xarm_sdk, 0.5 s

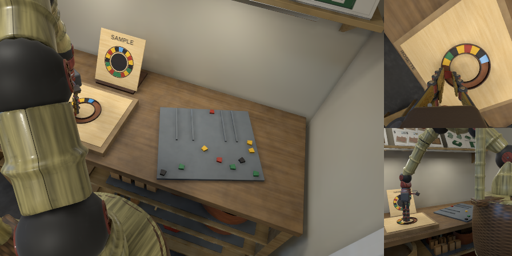R 423 515 955, -9 3 -100, 96 -26 -10, 21. Base. Camera -10 -185 1768, 60 24 -76, 49 -86 11
arm.set_servo_cartesian([422.7, 515.2, 955.3, -174.4, 0.0, 74.9])
arm.set_gripper_position(134)
base.move(0.0, 0.0, 0.0)

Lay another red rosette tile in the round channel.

arm.set_servo_cartesian([416.1, 530.3, 952.7, -173.7, -0.5, 73.9])
arm.set_gripper_position(110)
